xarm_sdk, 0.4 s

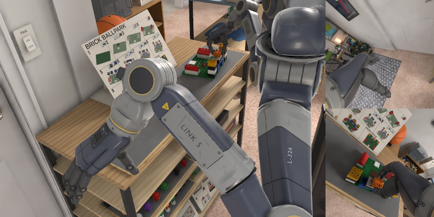R 312 -526 97, 1 2 -100, 97 -25 0, 26, tips 14 23 124, 23 63 125, 6 64 125, -10 43 56, -22 41 51. L 401 412 296, 0 0 -100, -82 -57 0, 96, tips 15 12 123, 21 -106 124, 4 -106 125, -13 -107 122, -28 -104 102. Base. Camera 144 747 755, 27 -75 -60, -96 -28 -9
right.set_servo_cartesian([312.2, -525.7, 96.9, 179.7, -1.0, 75.5])
right.set_gripper_position(229)
right.move_thumb(14.1, 22.7, 124.4)
right.move_index(23.5, 62.5, 125.4)
right.move_middle(5.9, 64.5, 124.5)
right.move_ring(-10.4, 43.0, 55.7)
right.move_little(-22.0, 41.5, 50.7)
left.set_servo_cartesian([401.0, 412.0, 295.7, -179.9, -0.2, -55.6])
left.set_gripper_position(850)
left.move_thumb(15.1, 12.0, 123.1)
left.move_index(21.1, -105.7, 124.2)
left.move_middle(4.0, -106.2, 125.3)
left.move_ring(-12.5, -106.9, 121.5)
left.move_little(-28.1, -104.4, 102.2)
base.move(0.0, 0.0, 0.0)

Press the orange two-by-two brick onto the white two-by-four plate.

right.set_servo_cartesian([312.0, -524.5, 91.2, 180.2, -1.3, 75.7])
right.set_gripper_position(99)
right.move_thumb(15.9, 42.6, 119.4)
right.move_index(22.4, 52.5, 122.3)
right.move_middle(5.9, 57.3, 121.2)
right.move_ring(-10.1, 42.4, 55.9)
right.move_little(-21.4, 41.0, 50.9)
left.set_servo_cartesian([401.3, 411.4, 295.8, -179.9, -0.1, -55.6])
